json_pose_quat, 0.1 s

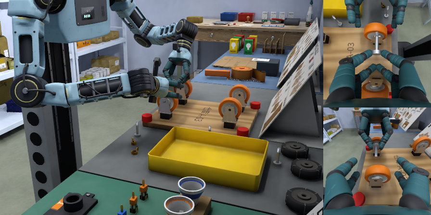R 377 23 968, 1 93 -37, 100 -1 0, 86, tips 18 -51 131, 19 51 131, -19 51 131, -19 -51 131. L 374 125 966, 0 -57 -82, -100 0 0, 16, tips 19 15 131, 19 -17 131, -19 -8 130, -19 4 130. Base. Camera 791 -1053 1316, -35 87 -34, 93 37 -1
{"right": {"position": [0.377, 0.023, 0.968], "rotation": [0.394, -0.587, -0.582, -0.401], "gripper": 0.086, "thumb": [0.018, -0.051, 0.131], "index": [0.019, 0.051, 0.131], "middle": [-0.019, 0.051, 0.131], "ring": [-0.019, -0.051, 0.131]}, "left": {"position": [0.374, 0.125, 0.966], "rotation": [0.214, 0.674, -0.675, 0.212], "gripper": 0.016, "thumb": [0.019, 0.015, 0.131], "index": [0.019, -0.017, 0.131], "middle": [-0.019, -0.008, 0.130], "ring": [-0.019, 0.004, 0.130]}, "base": [0.000, 0.000, 0.000]}

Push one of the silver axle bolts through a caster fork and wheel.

{"right": {"position": [0.378, 0.021, 0.946], "rotation": [0.417, -0.570, -0.566, -0.425], "index": [0.019, 0.052, 0.131]}, "left": {"position": [0.373, 0.127, 0.939], "rotation": [0.197, 0.679, -0.680, 0.195], "gripper": 0.001, "thumb": [0.019, 0.009, 0.129], "index": [0.019, -0.008, 0.127], "middle": [-0.019, -0.001, 0.127], "ring": [-0.019, -0.004, 0.127]}}
